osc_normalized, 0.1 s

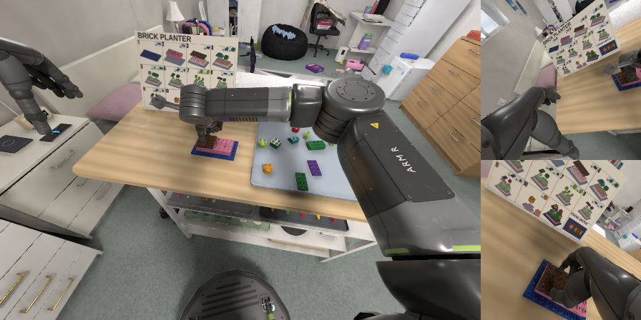R 612 6 49, 3 10 -99, 93 -37 0, 23, tips 15 20 124, 15 72 125, 6 43 71, -10 41 61, -21 39 55. L 498 261 261, 0 -1 -100, -100 0 0, 96, tips 15 12 123, 21 -106 124, 4 -106 125, -13 -107 122, -28 -104 102. Base. Head -11 40. Camera 167 -15 446, 62 -15 -77, -20 -98 4

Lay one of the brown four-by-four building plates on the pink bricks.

[-0.004, -0.013, 0.035, 0.000, 0.000, 0.000, 0.38, 0.000, 0.000, 0.000, 0.000, 0.000, 0.000, -0.004, -0.001, -0.009, 0.000, 0.000, 0.000, 0.000, 0.000, 0.000, -0.003, 0.000, 0.001, 0.000, 0.000, 0.000, -1.00, 0.000, 0.000, 0.000, 0.000, 0.000, 0.000, 0.000, 0.000, 0.000, 0.000, 0.000, 0.000, 0.000, 0.000, 0.000, 0.000, 0.000, 0.000, 0.000, 0.000]
